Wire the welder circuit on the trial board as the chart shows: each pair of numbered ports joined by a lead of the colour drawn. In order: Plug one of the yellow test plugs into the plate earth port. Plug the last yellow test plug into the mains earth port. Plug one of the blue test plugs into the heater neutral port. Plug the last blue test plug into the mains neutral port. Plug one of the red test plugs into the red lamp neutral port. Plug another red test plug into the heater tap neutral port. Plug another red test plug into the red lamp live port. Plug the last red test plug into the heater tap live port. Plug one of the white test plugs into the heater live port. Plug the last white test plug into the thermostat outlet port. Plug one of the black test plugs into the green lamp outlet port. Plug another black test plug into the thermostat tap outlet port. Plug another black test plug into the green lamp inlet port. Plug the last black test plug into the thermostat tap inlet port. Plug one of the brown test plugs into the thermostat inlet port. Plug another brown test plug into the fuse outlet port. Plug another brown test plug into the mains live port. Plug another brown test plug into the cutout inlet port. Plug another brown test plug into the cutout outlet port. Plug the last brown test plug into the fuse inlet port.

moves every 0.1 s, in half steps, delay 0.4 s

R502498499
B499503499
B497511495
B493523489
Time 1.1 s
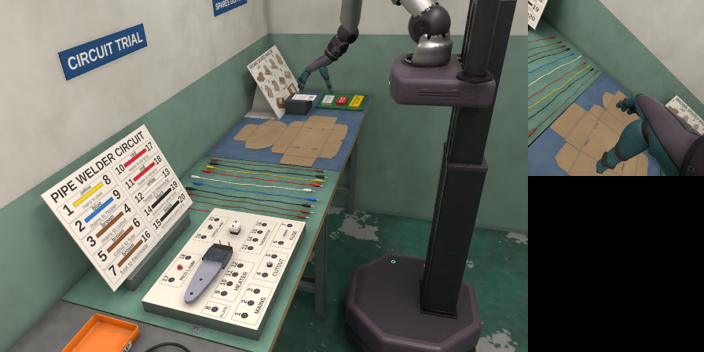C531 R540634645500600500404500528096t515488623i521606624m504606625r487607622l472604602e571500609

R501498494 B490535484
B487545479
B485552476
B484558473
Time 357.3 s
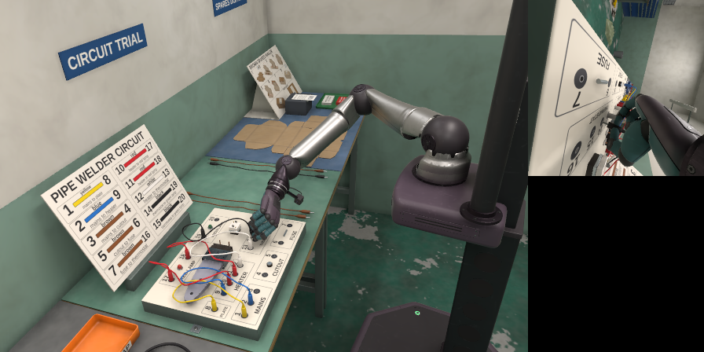C531 R476686492420554474531500405000t519535606i519555608m507545564r490543557l478541552e573623581

R513504505t502508497i501492496
R513504505t502509496r500501499
R512504503i502491495
R510504502
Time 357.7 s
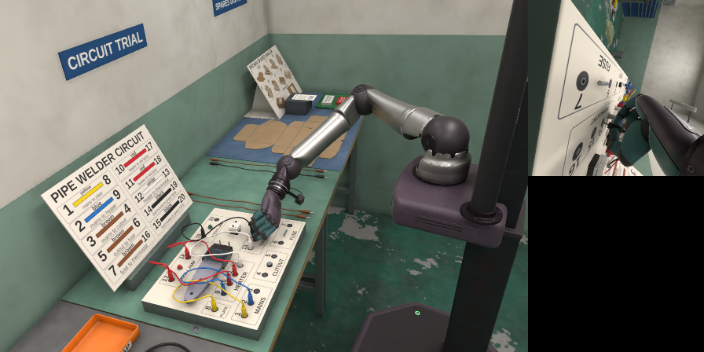C531 R477687493420554474530500405000t518535606i519555608m507545564r490542557l478541552e573624581

R506506501
R501506504500500498500
R498506501502500490500
R496506499507500481500
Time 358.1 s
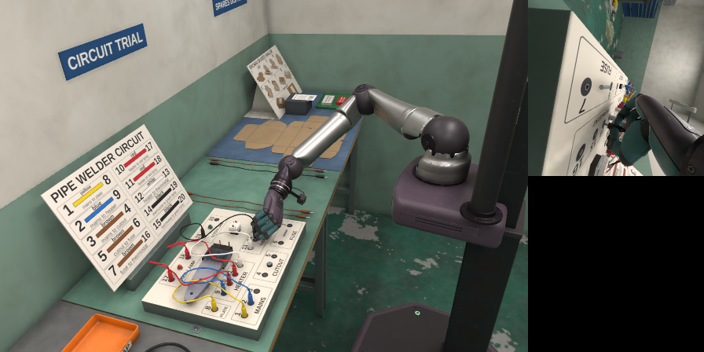C531 R478687493420554474531500405000t518535606i519555609m507545563r490543556l478542551e575624582

R497506497509500473500
R499506498512500470500t500509495m500500499
R500504498511500466500
R502502500510500467500
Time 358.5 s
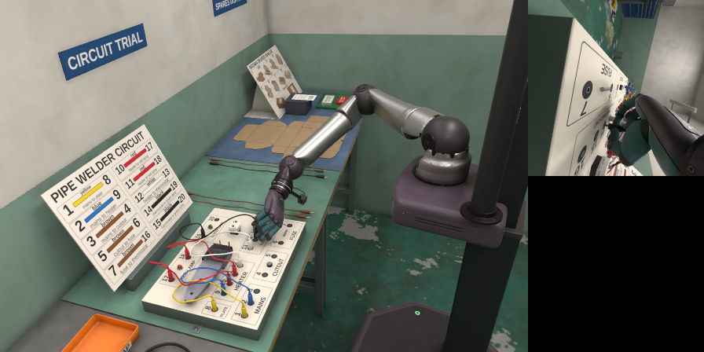C531 R479687493422557474531499405000t518535606i520556609m507545563r490543556l478542551e573621581

R501502502508500475500
hold
R501500502
hold
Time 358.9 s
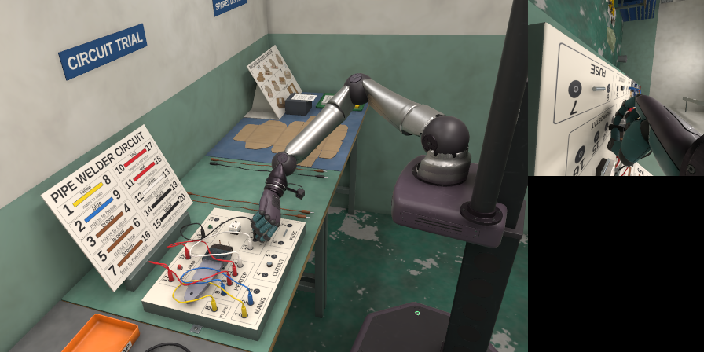C531 R479689493433571478531499405000t517535606i520556609m507545562r490543556l478542551e565608575

hold
Ri500490494
Rt502505497i500494495m500499503r500499502l501499501
Rt501499500i499503498m500498507r500499504l501498505
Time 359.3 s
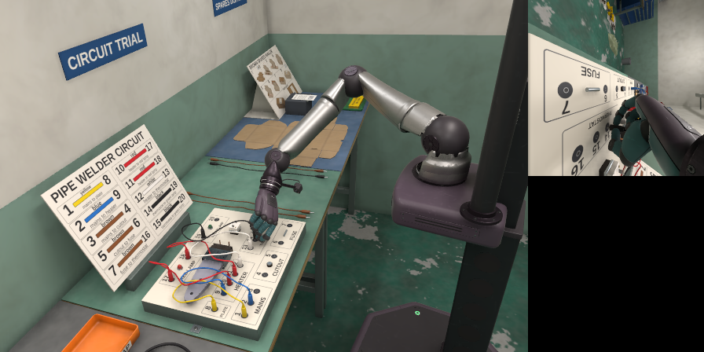C531 R479689493439576480531500405000t517535606i520556609m507545562r490543556l478542551e562605573

Rt501494501i499509499m499500508r500496507l501497506
Rt501492502i499510500m499501507r500498508l501498506
Rt500494501i499507500m500500505r500499507
Rt500498499r500501505
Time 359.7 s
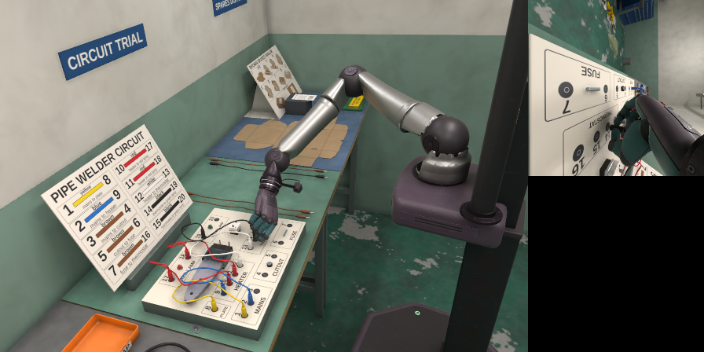C531 R479689494439577480531500405000t517535606i519556609m507544564r490543557l478541552e563605573

Rm500500502r500500504l500500501
Rr500500503
Ri500499500
R500498498500502498500
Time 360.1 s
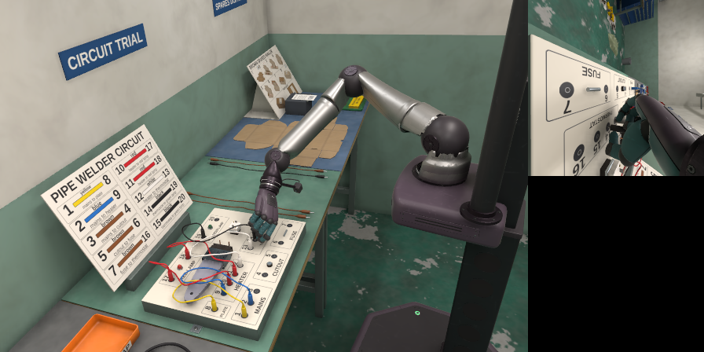C531 R479689494439577480531500405012t518528607i517566608m506544573r490540565l479539558e563605573

R500494498503504488500r500501500
R499490498506508475500m500500501
R497488497509510465500
R497486497510512461500r499500500
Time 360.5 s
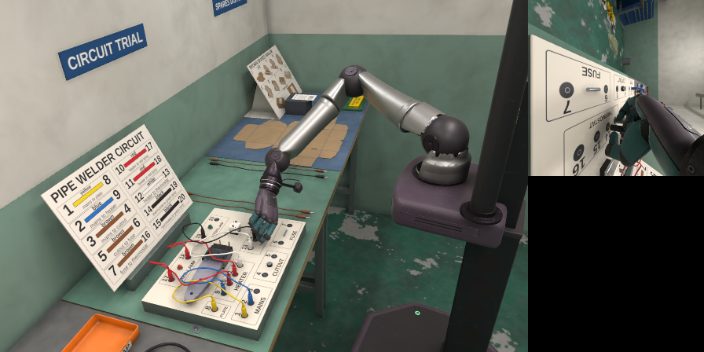C531 R479689494439577480530499405011t518528606i517566608m506544574r490540568l479539559e563605573

R497486497508512461500r499500499
R497484497508512461500
R497486497508512461500r500500499
R497486497510512461500
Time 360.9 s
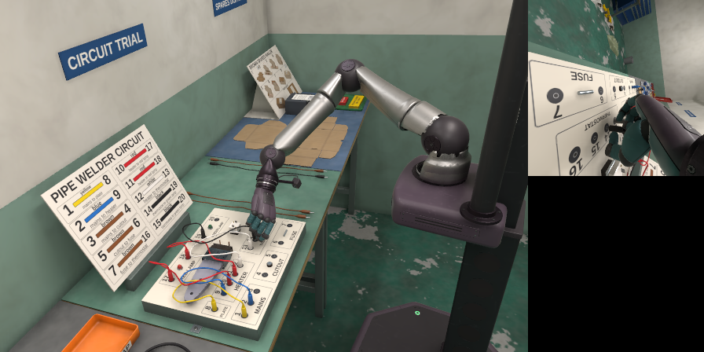C531 R479688493452586486526498403011t518528606i517566608m506544574r490540567l479539559e557596567

R497486497510512461500
R497486497510510461500m500500499
R497486497508512461500
R496488499507510463500
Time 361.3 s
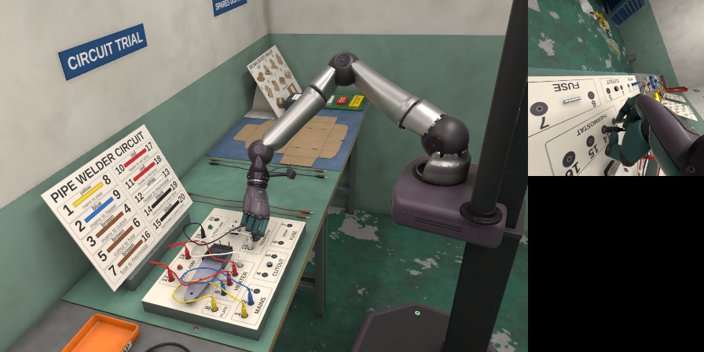C531 R479686493471596492519497402011t518528606i517566608m506544575r490540566l479539559e551589558

R498492500507508473500
R500494500504504484500
hold
hold
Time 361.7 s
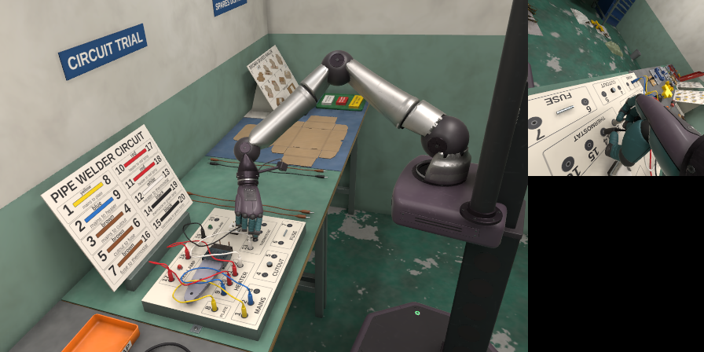C531 R479684493493600498512499401011t518528606i517565608m506544574r490540566l479539559e545587550

hold
R498500501t500503500i501497500
R495500503t500505500i501495500
hold
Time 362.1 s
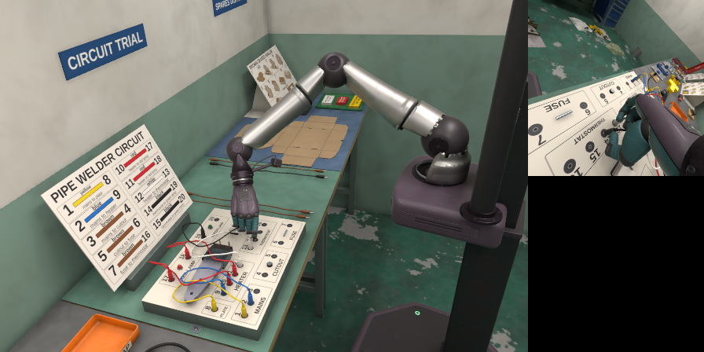C531 R479684493500600500510500400011t518528606i517565608m506544574r490540566l479539559e543587547

R499500504i500495500
Ri500495500
Rt500502500i500495500
Rt500502500i501495500
Rt500503500i501495500m500500501
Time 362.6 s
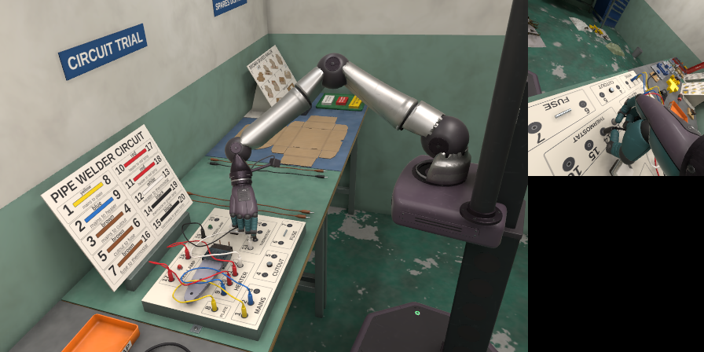C531 R478684493500600500510500401004t518533606i518560608m506544574r490540566l479539559e543588547

R506500501t500503500i501495500
R510502500t500504500i500495499
R512506501t500502499i500497498
R510512502t501507496i501492495m500500497r500500497l500501498
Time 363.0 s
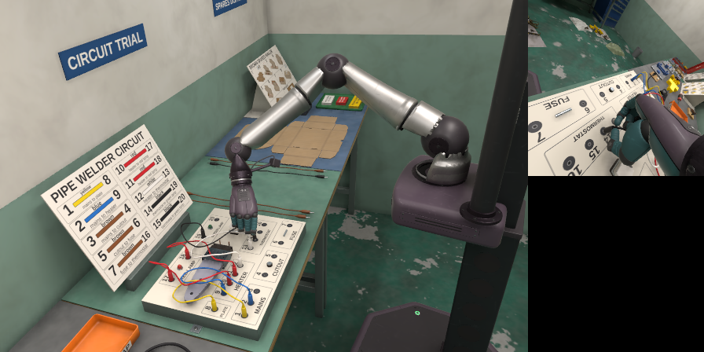C531 R478684493500600500510500401000t518535606i519554608m506544574r490540566l479539559e543588547

R503514503t502512493i503488492l501500497
R498516500t502513493i503487492m500500497r500500497l501501497
R500514498m500500497r500500497l501501498
R505514497m500500497r500500497l501501498
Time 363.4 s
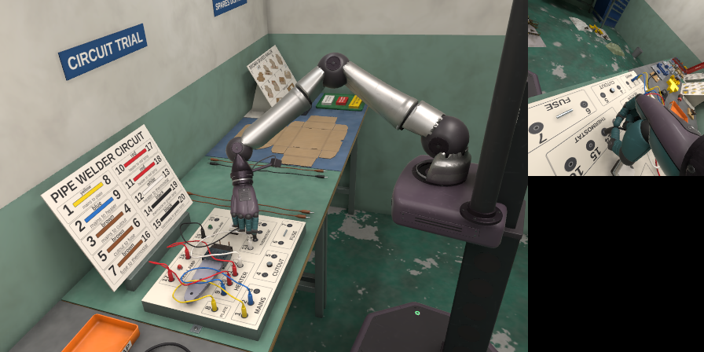C531 R479685493500600500510500400000t517536606i519553608m506544573r490540566l478539559e543588548

R509514498m500500497r500500497l500500498
R510516500
R509516504m500500497r500501497l500500498
R506516508
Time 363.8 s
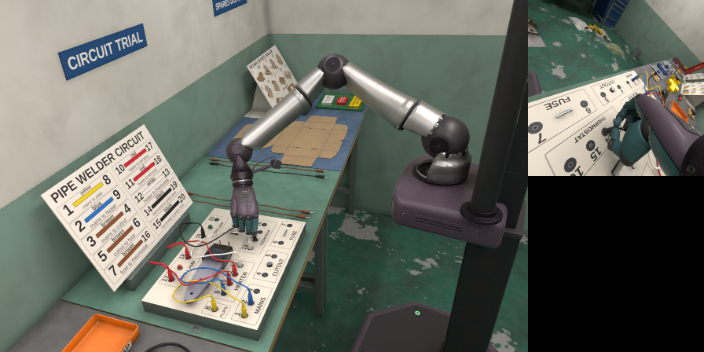C531 R479685493500600500510500400000t518536606i519553608m507544569r490540562l479540555e543588547

R502516509m500500497r500501497l500501498
R499512506
R500510502m500501497r500501498l500501499
R502510500
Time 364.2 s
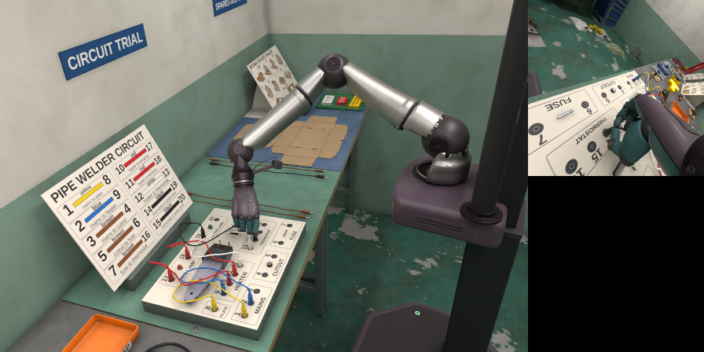C531 R479686493500600500510500401000t518536606i519553608m507544566r490541559l479540553e543588548

hold
R502510500r500502499l500501500
hold
hold
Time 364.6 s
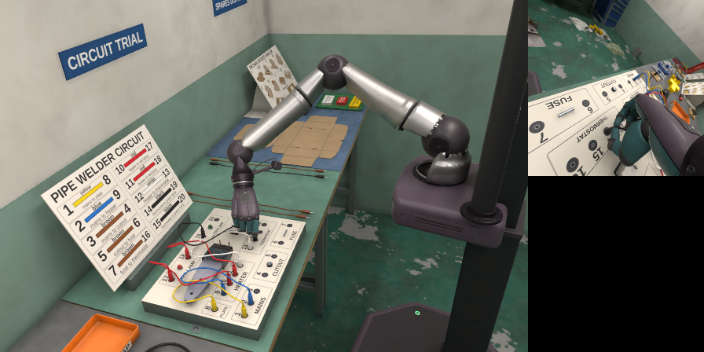C531 R479686493500600500510500401000t518536606i519553608m507545563r490542556l478541551e543589548

R502506500t501512494i502489493m500500501r500500501
R502502500t501505498i501497497m500499504r499500503l500499501
Rt500497500i499508499m500499506r500496506l501498504
R504500501t499493501i498513500m500498508r500497508l501498505
Rt499491502i498513501m499499509
R504496499t499494501i499506501m499501509r500500504
R502488499t500498500l500500502
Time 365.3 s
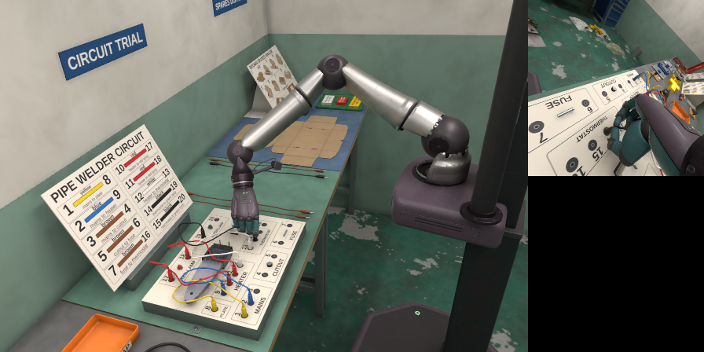C531 R479687494500600500510500400000t518536605i519554607m507544566r490542559l478541553e543589548

R502474499m500502505
R502456499l500500502
R502442499m500501501
R502432499m500500499
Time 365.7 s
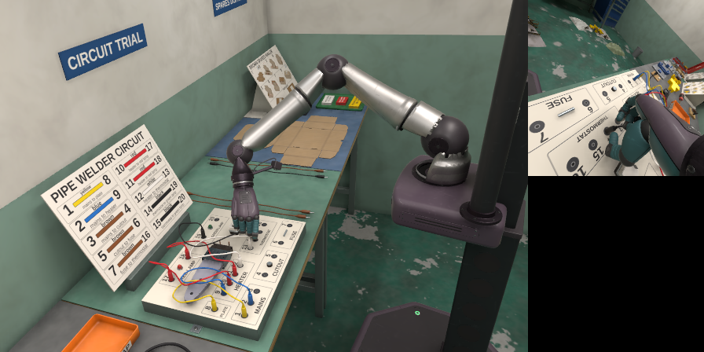C531 R479686494500600500510500400012t517528607i518566608m506543575r490540565l478540557e543589548

R502430499m500500498
R502438500m500500498l501499501
R502452500m500500498
R502470500m500499498
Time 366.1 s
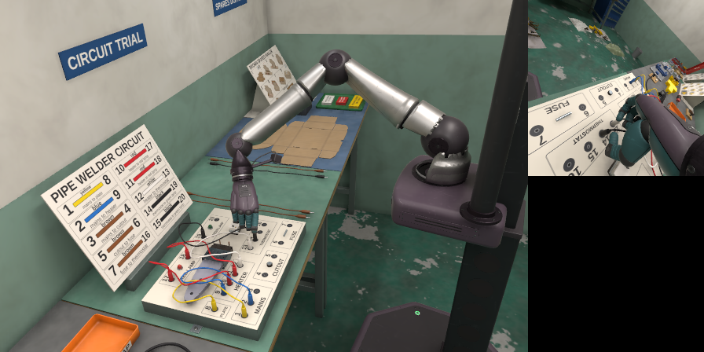C531 R479678493500600500510500400012t518528607i518566608m506544578r490540566l478540559e545584547

hold
hold
hold
hold
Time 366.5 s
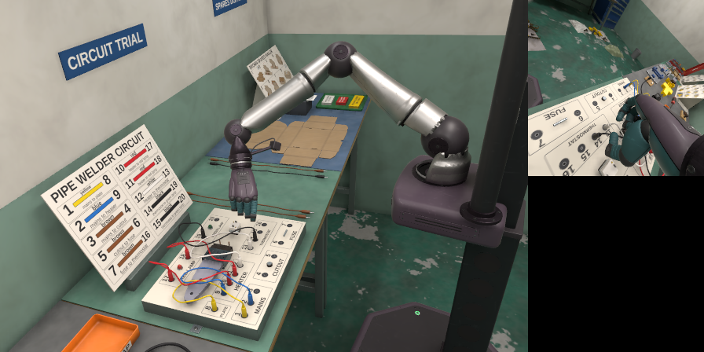C531 R479669493500600500510500401012t518528607i518566608m506544575r490540566l479539560e548579546

R511498521500502500500t500505500i500495500
R524498545500506498500
R540496578499510496500i501495500
R551494601499514496500t500502500i501495500
R557494617500516494500i501495500
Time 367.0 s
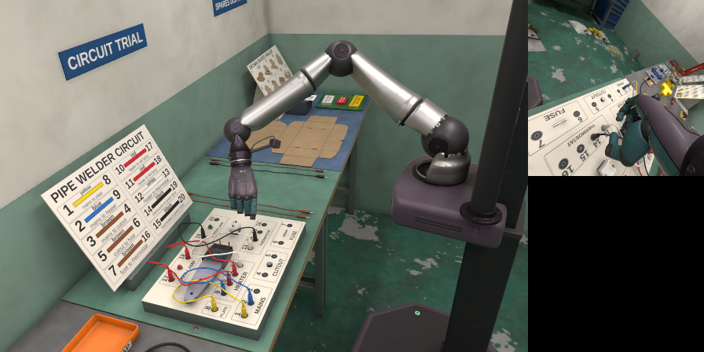C531 R479669493500600500510500400010t518529607i518565608m506543574r490540566l479539560e548579546

R562494625500516494500t500502500
R564494625498516493500t500503500
R563494627498518493500t500503500
R564496625500518494500t500500499i500498499
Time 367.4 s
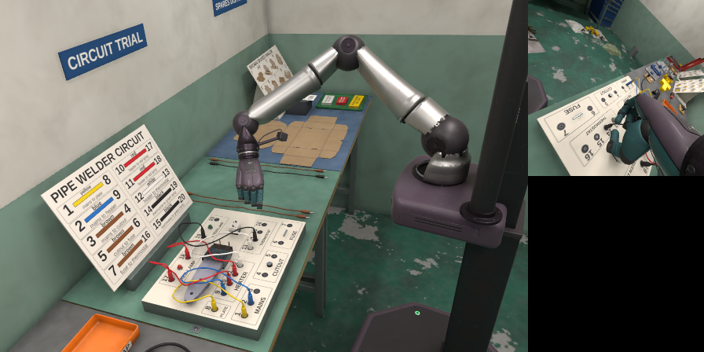C531 R486668508502600499503499400002t518533607i519558608m506543574r490540566l479539560e557576554

R561496627500516492500t500503497i500495497m500500498r500500499l500500499
R562496625500516492500t500501499i500498499m500501500r500501500l500501500
R561496627500516492500t501504498i501496498m500500498r500500498l500500498
R561496627500516494500t500500502i500503502m500500502r500500501l500500501
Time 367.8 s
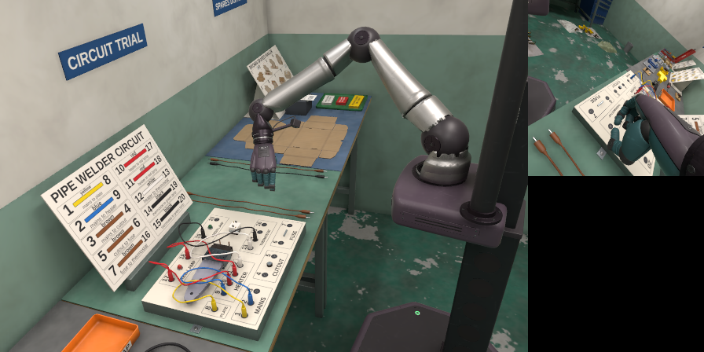C531 R497668529506600498493498400000t518536607i519556608m506543574r490540566l479539560e569574561

R562496625500516494500
R562496625500516494500
R562494625500516494500
R562496625500518494500
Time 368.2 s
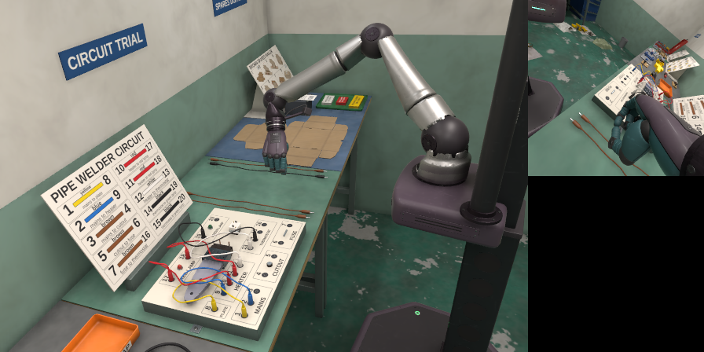C531 R507667550509600497483498401000t518539605i519553606m506543573r490540565l479539558e578573566

R562500623500516494500
R559514618500516492500
R555532609500514494500
R547560586
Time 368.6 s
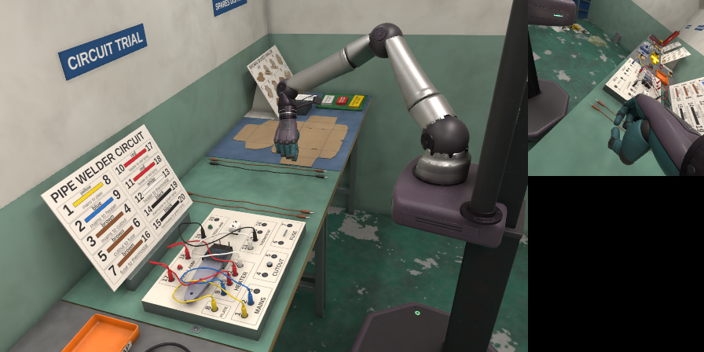C531 R517666571512599495474498403000t518537607i519556608m506543575r490540566l479539560e586575571

R539582565501506496500
R529598542
R520602528502502499500
R515590516
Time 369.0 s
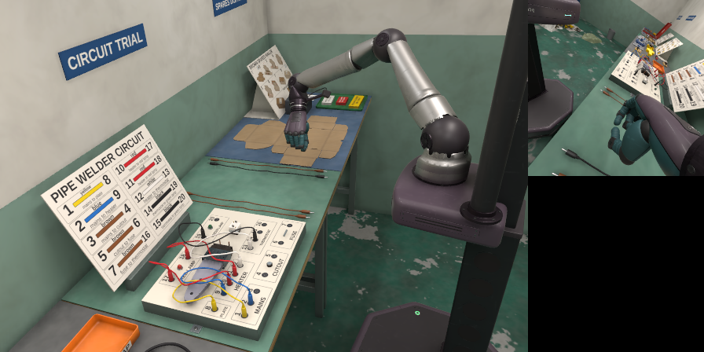C531 R526671590515599493466499406000t518537607i519556608m506543575r490540566l479539560e589582576

R512572509
R507542504
R504520501
hold
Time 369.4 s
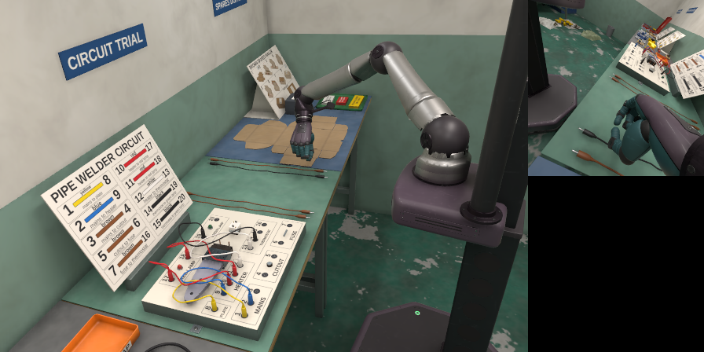C531 R530687596516598493465499407000t518537607i519556608m506543575r490540566l479539560e588592580

hold
hold
hold
hold
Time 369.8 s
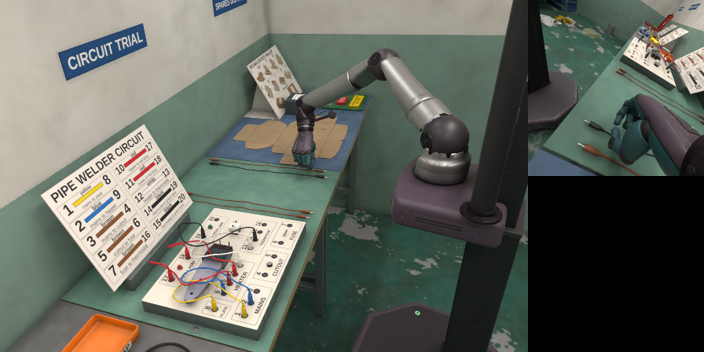C531 R531693597516598494465500406000t518537607i519556608m506543575r490540566l479539560e588596582

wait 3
R500508498
R500522498
R500538498
R500548498
R505544495
R512534495
R523520489
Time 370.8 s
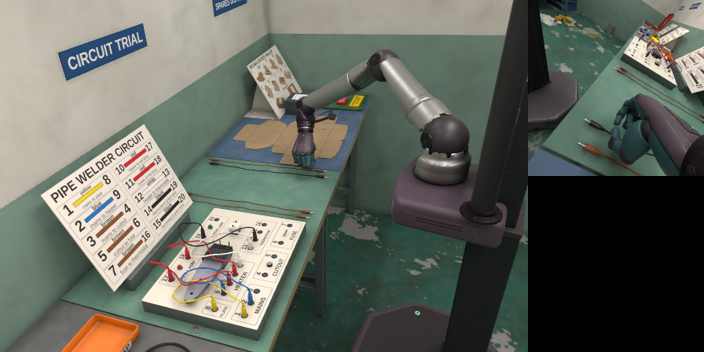C531 R531696597516598494465500406000t518537607i519556608m506543575r490540566l479539560e587598582

R534508486
R541502483
R544498482
R539500485
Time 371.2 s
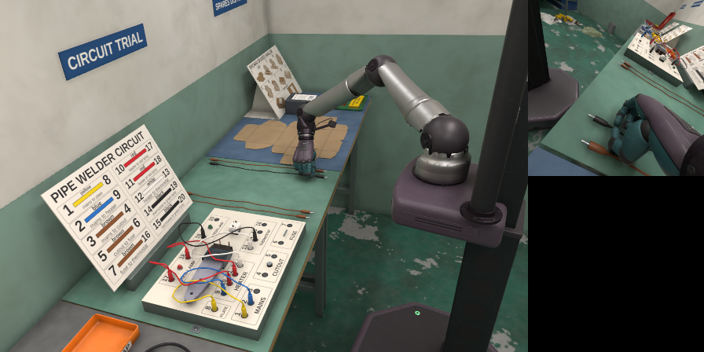C531 R532702596516598494465500406000t518537607i519556608m506543575r490540566l479539560e587601583

R532498487
Rt500501499i499500499
hold
hold
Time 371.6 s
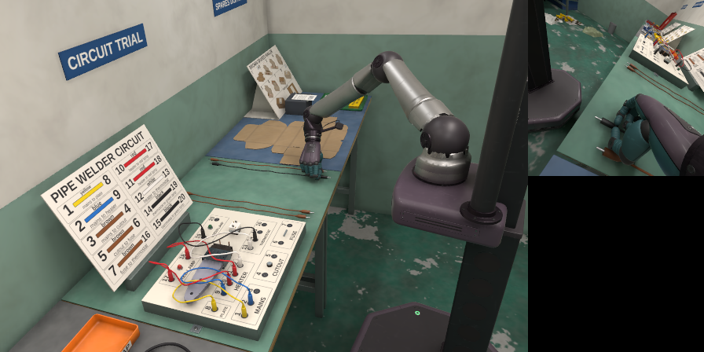C531 R539703593516599494465500406000t518537607i519557608m506543575r490540566l479539560e592597583

Ri500499500
hold
hold
Rt500492500i499508499
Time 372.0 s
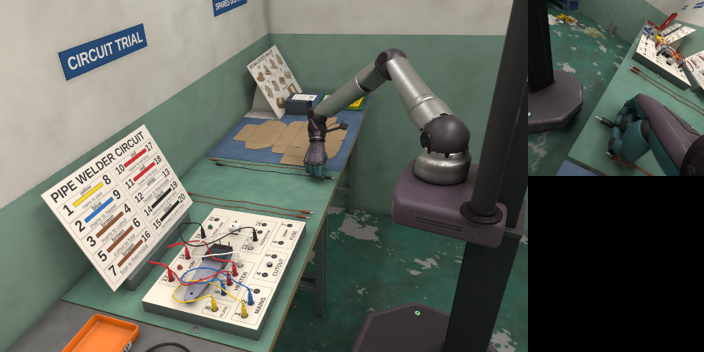C531 R541703593516598494465500406000t518537606i518557608m506543575r490540566l479539560e594596583

R500496500t500490501i498510499
Rt500492501i499508500
R500496498498500500500t500497500i500502500
R505498495496500491500
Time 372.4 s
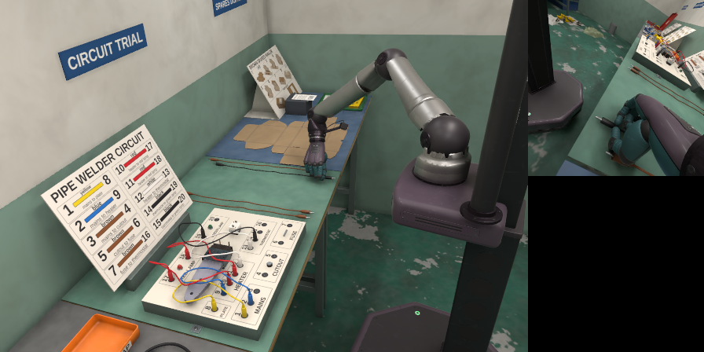C531 R541703593516598494465500406000t518536606i518558608m506543575r490540566l479539560e594596583

R513500491494500482500t500501499i500499500
R517502488492498475500t500501500
R518504486490498475500
R513506491492500482500
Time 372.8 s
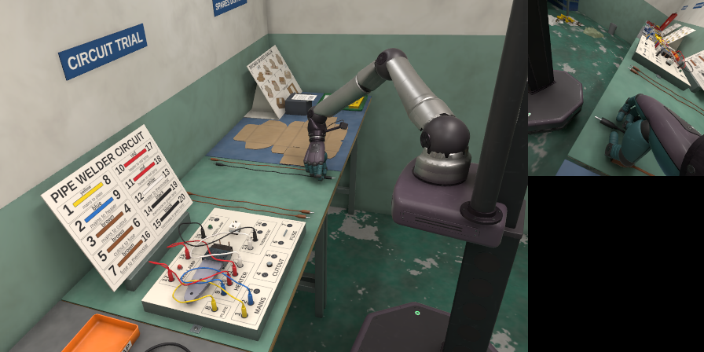C531 R541702593517598493465499407011t518529607i518565607m506543575r490540566l479539560e593597583

R508508494497500489500
R505506497
hold
hold
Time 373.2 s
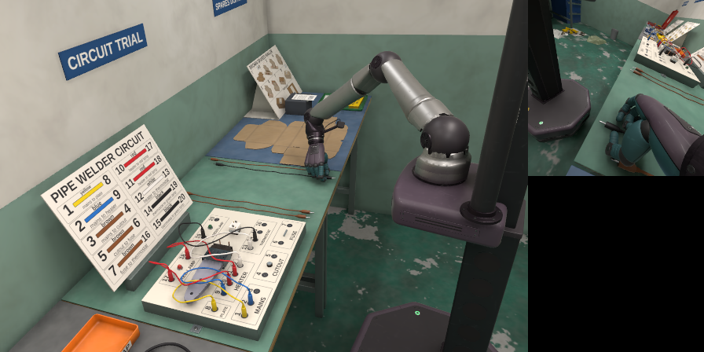C531 R544703591530595488465499406010t518529606i518565607m506543575r490540566l479539560e589599583

Rt500504500i501495500
hold
Ri500495500
Rt500502500i500495500
Ri500495500
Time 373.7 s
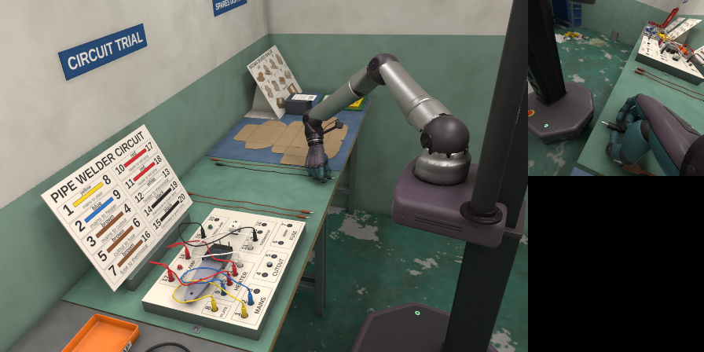C531 R545703591532594488465500406009t518530606i518565608m506543575r490540566l479539560e588600583

Rt500498500i501495500
R500502498t500497500i501495500
Rt500502499i500499499m500500499r500500499l500500499
Rt500506498i500498498m500500497r500500497l500500497
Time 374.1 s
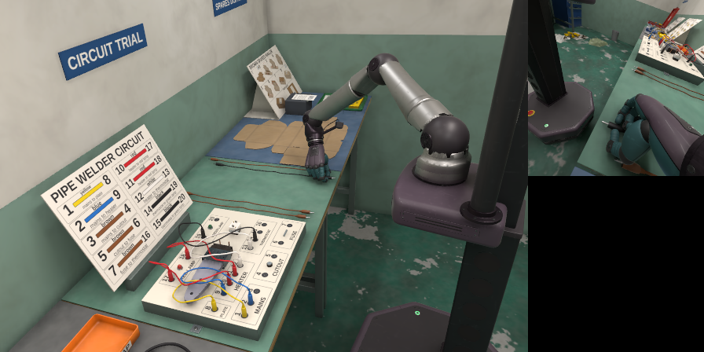C531 R545703591532594488465500406002t518534606i518558608m506543575r490540566l479539560e588600583

Rt501509497i501496497l501500497
R500498498t500507497m500500497r500500497
R500492498t500507497i501494497m500500497r500500497l501501498
R501484496i501493497m500500497r500500497l501500498
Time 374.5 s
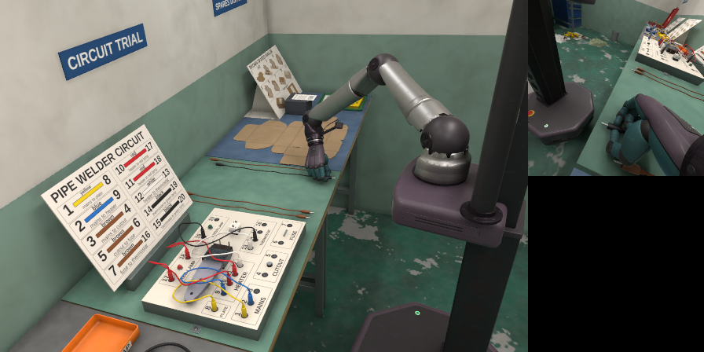C531 R545704591532594488465500406001t518533606i519555607m506543574r490540566l478539559e588600583

R500476498t500504498i500495498m500500497r500500497l500500498
R500472498t500502499i500497499m500500497r500500497l500500498
R500468498m500500497l500501498
R502472499r500501498
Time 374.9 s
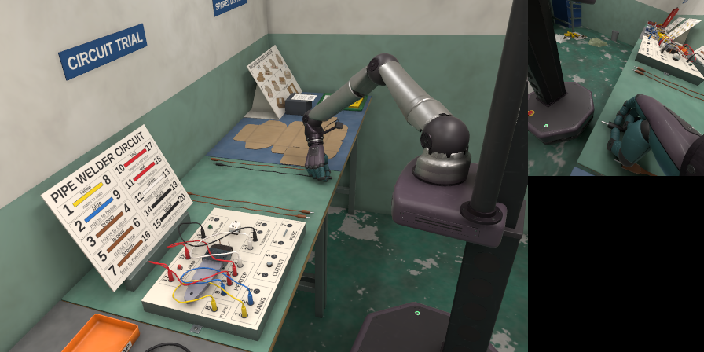C531 R545703591532594488465500406000t518535605i519555607m506543570r490540562l479540556e588599583

Rm500501498l500501499
hold
R500496498m500501500r499502500
hold
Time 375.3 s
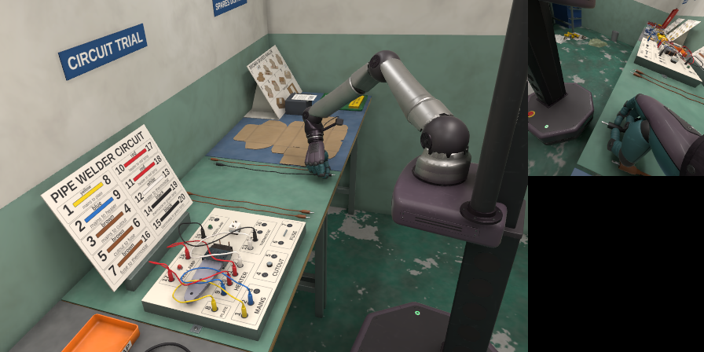C531 R545699590532594488465500406000t518535606i519555608m506543566r490540559l479540553e589596582

hold
R502480499502500507500
R505456497504498516500
R507424498508496527500i500497499l500500501
R509400496510496533500r500499500
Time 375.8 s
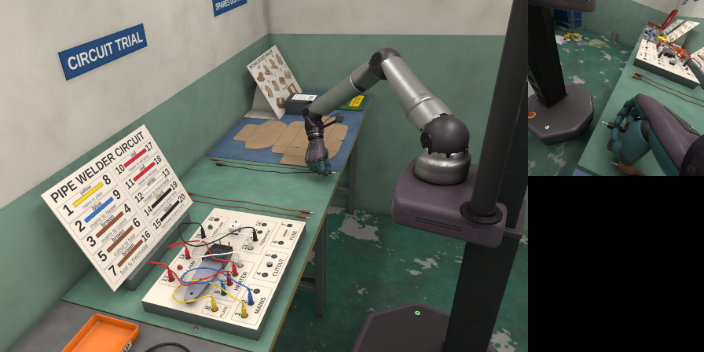C531 R545697590532594488465500406000t518535606i519555608m506545565r490542558l479541553e589595582

R511384497511494540500m500500501
R512378495512494542500i501497498
R512378495510494542500t501503499i501496498
R512380495512494542500i501496497m500500499r500501499l501500499
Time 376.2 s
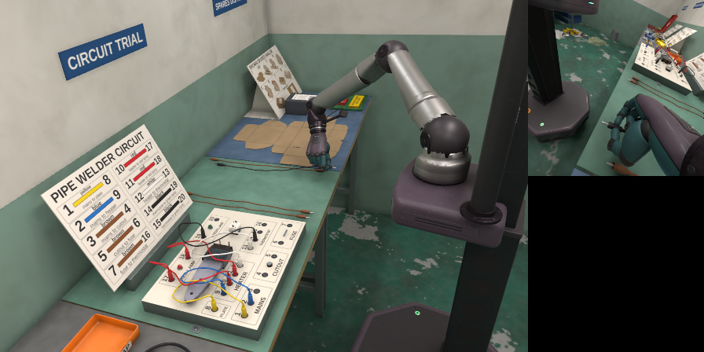C531 R545688590520598492467499406000t518535606i519556608m506545565r490542558l478541553e596586579

R512380495510494542500t501504498i501495497m500500498r500501498
R512380495512494542500t501505498l500501498
R512380495512494542500t500506497i501495497m500500498
R512382495512496542500r500501499
